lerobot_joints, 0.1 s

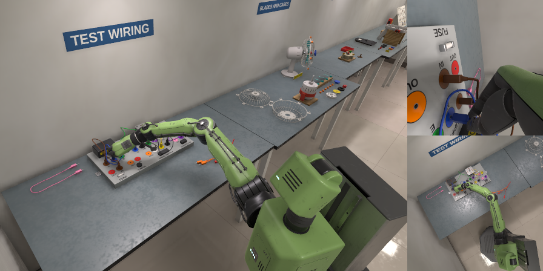R joints -31 96 58 27 41, 483 -717 71, 48 -56 -67, 80 60 6, 0, tips 12 37 125, 17 51 126, 7 44 69, -10 41 61. Torso joints 485. Base. Camera 464 313 957, -31 -73 -61, -94 32 9
{"j1.pos": -30.8, "j2.pos": 95.7, "j3.pos": 57.9, "j4.pos": 27.1, "j5.pos": 40.9, "grip.pos": 0, "thumb_x.pos": 12.2, "thumb_y.pos": 36.7, "thumb_z.pos": 124.8, "index_x.pos": 16.6, "index_y.pos": 51.4, "index_z.pos": 125.5, "middle_x.pos": 6.7, "middle_y.pos": 43.6, "middle_z.pos": 69.2, "ring_x.pos": -10.0, "ring_y.pos": 41.3, "ring_z.pos": 61.2, "t1.pos": 485.3, "forward.pos": 0.0, "left.pos": 0.0, "turn_left.pos": 0.0}

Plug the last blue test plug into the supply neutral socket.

{"j1.pos": -31.4, "j2.pos": 95.5, "j3.pos": 57.6, "j4.pos": 28.0, "j5.pos": 40.7, "grip.pos": 0, "thumb_x.pos": 16.2, "thumb_y.pos": 53.8, "thumb_z.pos": 119.8, "index_x.pos": 19.1, "index_y.pos": 37.1, "index_z.pos": 120.1, "middle_x.pos": 6.7, "middle_y.pos": 43.6, "middle_z.pos": 69.5, "ring_x.pos": -10.0, "ring_y.pos": 41.3, "ring_z.pos": 61.5, "t1.pos": 484.4, "forward.pos": 0.0, "left.pos": 0.0, "turn_left.pos": 0.0}
